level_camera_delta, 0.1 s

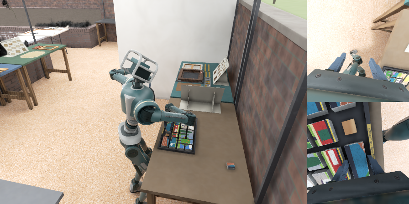R 126 1134 1502, 0 100 -1, -98 0 22, 58. L -87 937 1910, 1 100 0, 97 -1 -23, 70. Base. Camera 1983, -1 50 86, 100 1 0

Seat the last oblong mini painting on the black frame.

R500500500500500500506 B500500500
